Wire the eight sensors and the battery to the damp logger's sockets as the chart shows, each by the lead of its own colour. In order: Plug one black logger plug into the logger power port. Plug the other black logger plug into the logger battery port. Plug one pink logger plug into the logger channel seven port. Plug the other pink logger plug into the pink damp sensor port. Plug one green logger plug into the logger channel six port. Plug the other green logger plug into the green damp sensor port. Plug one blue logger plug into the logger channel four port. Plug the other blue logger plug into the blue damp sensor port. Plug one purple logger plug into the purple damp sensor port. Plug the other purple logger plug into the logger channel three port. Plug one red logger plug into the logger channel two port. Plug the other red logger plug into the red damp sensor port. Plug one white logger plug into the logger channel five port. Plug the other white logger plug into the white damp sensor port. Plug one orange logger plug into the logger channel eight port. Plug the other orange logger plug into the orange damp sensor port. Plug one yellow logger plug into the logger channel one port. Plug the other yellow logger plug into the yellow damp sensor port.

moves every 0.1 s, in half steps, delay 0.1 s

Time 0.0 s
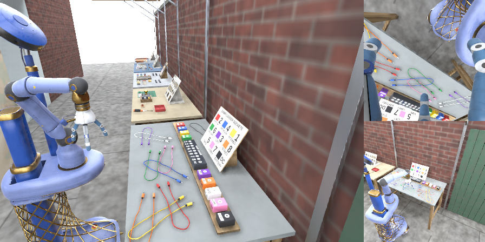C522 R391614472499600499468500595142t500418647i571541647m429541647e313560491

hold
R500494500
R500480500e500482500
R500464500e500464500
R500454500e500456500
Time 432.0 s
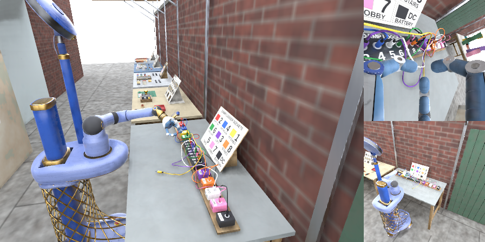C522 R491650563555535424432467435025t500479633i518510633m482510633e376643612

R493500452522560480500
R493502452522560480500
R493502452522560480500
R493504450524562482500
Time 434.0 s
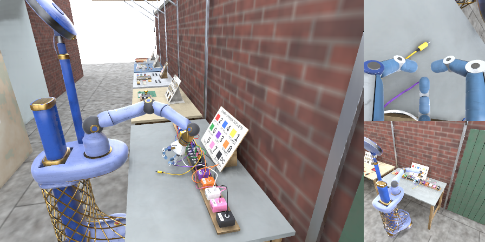C522 R475677518444582512481474595025t500479633i518510633m482510633e450604561

R486538487504508499500
R491526492
R494514497
hold
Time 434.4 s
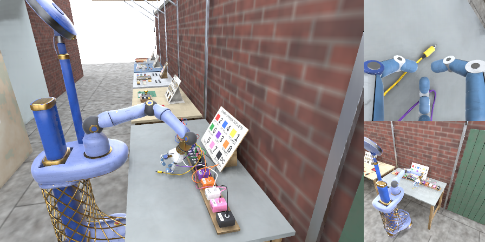C522 R473684516445582516485472595025t500479633i518510633m482510633e451606559

hold
hold
hold
R493504503
R485512505
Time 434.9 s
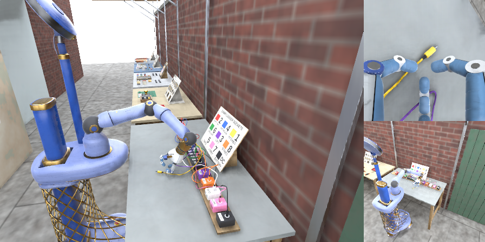C522 R473684516445582515484472595025t500479633i518510633m482510633e451606559

R476520508
R472528509
R474530509502500500500
R478528508
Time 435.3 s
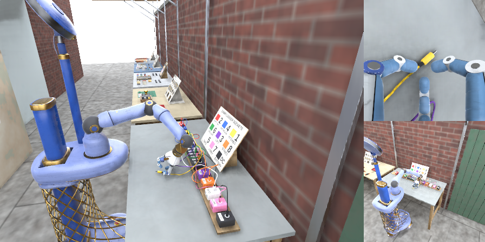C522 R467690518445582516484471594025t500479633i518510633m482510633e450607563

R487522506
R493518503
R498512502
R498512502t500502500i497499500m503498500
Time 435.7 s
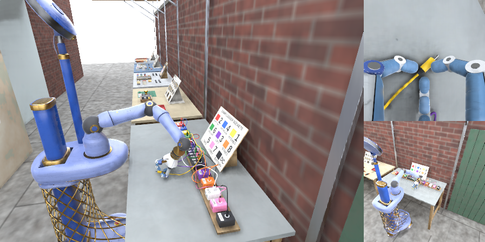C522 R465693519445582516484472595024t500481632i518510633m482510633e449609564

R498512502t500504501i496498500m505497500
R497514504i496498500
Rt500504501i496497500m504497500
Rt500504501i496497500m504497500
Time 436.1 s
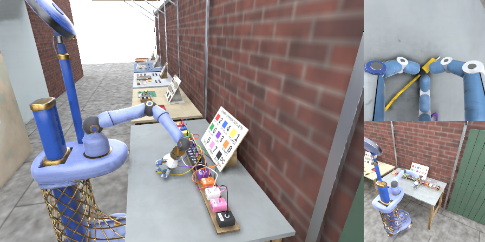C522 R466693518446583515484473595015t500484632i514508633m488508633e449609564

Rt500504501i496498500m504497500
Rt500504501i500501500m504497500
Rt500504500m502498500
R498510502t500499500i499501500m501499499
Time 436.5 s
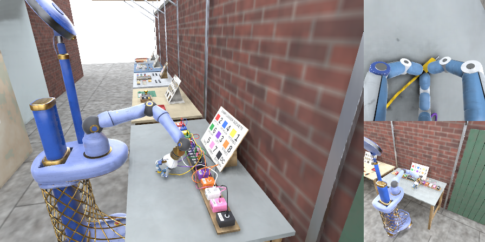C522 R465693518445582515484472595009t500489633i514507632m491507633e449609564

R497506504t500502498i494498497m505496496
R497500504
R498490502i495498498
R498476500i499499500m503497497
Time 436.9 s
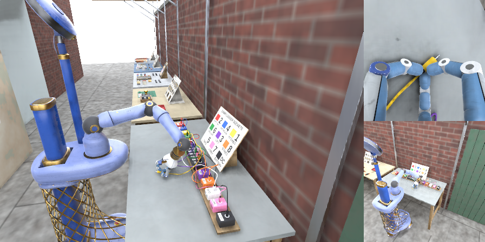C522 R465693519445582516484471594005t500489632i510506630m492506632e449608564

R500460500t500503498i498498499m504496496
R502450500t500504498i497498499m505496496
R500456500i496498498m506496495
R500468500t500505497i496498498m507495495
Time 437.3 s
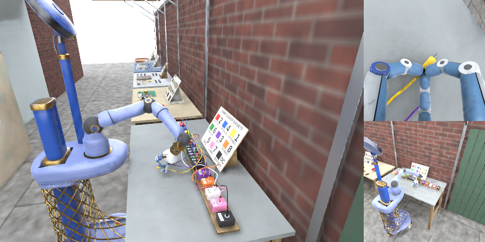C522 R465683519445582516484471594004t500489632i509505630m492506632e448603565

R500484500t500506497i496497498m508494494
Rt500506496i496498498
Rt500507496i496498498m509493493
Ri495497497m510492492
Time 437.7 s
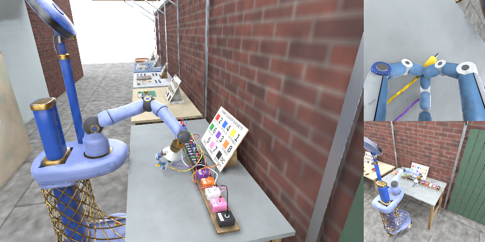C522 R465681519445582516485471594001t500490632i506503629m493506633e447601565

R500498500t500508495i495497497m511492491
R500486500499500496500t500509494i494497496m512491490
R502470502498500491500i493496495
R503444507495500483500e474458528
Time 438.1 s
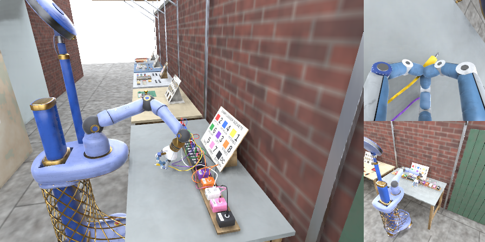C522 R465678519447584516484472595001t500491632i506503629m493506633e446598566

R504420509494500477500
R504400511492502470500t500509494m513490489
R504386511490502466500t500511492i491495493m514489487
R504376511491500464500t500510493i492496494m514490488e420416533
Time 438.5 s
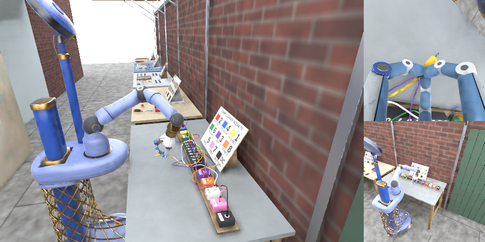C522 R467658521468594511479482596001t500491632i506503629m493506633e434581574

R506374511490500466500t500512492i490495492m515489486e419428529
R508370514490500468500t500513491i489494491m517488485e420436523
R507366518492500470500t500513490i488493490m518487483e421446519
R506368523490500476500t500513490e430460517
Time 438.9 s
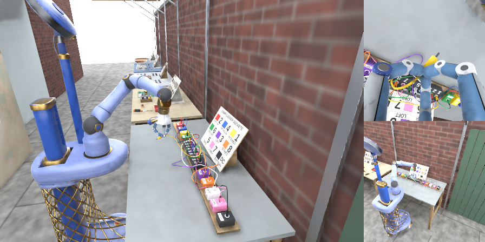C522 R469633523491599505477493597000t500491633i506503629m493507633e420570578

R504370533489498482500t500514490i487493490e439474519
R502382553486498487500e448488525
R499398569483498493500
R492426586481496494500
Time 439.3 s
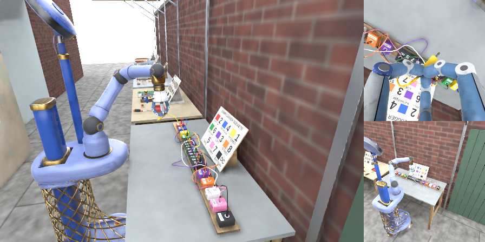C522 R470604534505600494476508597000t500492633i506503630m493507634e403563585

R485454599481494494500
R481482608479492492500
R479506608478492488500
R478520602479492480500
